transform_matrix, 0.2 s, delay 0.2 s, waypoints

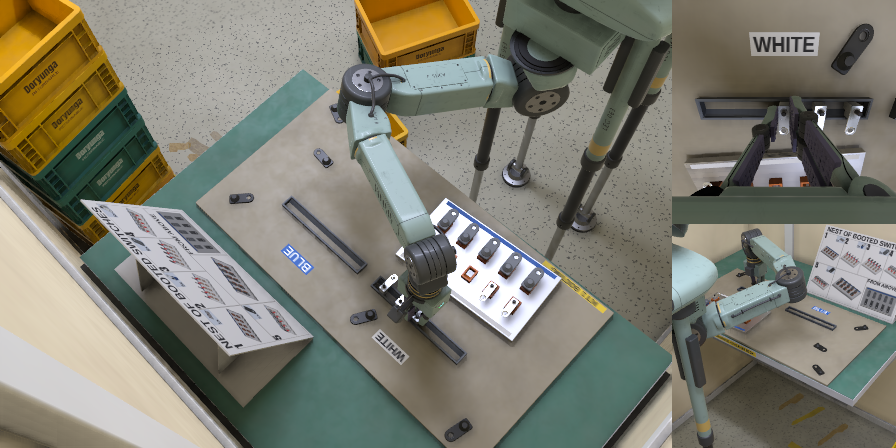R 717 111 42, 7 -1 -100, -5 -100 0, 14. Base. Camera 1084 375 1376, -27 -35 -90, -68 73 -8
matrix: 0.996 -0.055 0.067 0.717 -0.054 -0.999 -0.006 0.111 0.067 0.003 -0.998 0.042; gripper: 0.014
base: 0.000 0.000 0.000

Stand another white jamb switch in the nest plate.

matrix: 0.996 -0.055 0.068 0.717 -0.054 -0.999 -0.006 0.111 0.068 0.002 -0.998 0.072; gripper: 0.008
